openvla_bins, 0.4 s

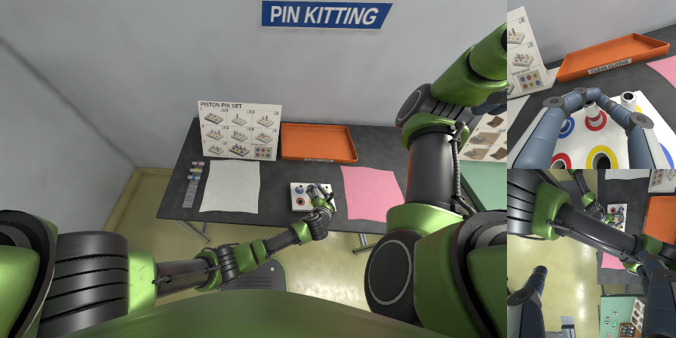R 342 -28 200, 0 54 84, 0 -84 54, 126, tips 0 -75 146, 12 74 147, -12 74 147. L 293 81 786, 5 -64 76, 92 32 21, 3, tips 0 13 145, 12 4 141, -12 -17 146. Base. Head 0 57. Camera 1655, 0 -54 -84

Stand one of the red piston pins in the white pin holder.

128 128 128 128 128 128 255 128 128 128 128 128 128 128 128 128 126 133 137 124 135 122 0 128 130 129 128 128 128 128 126 130 128 128 128 128 128
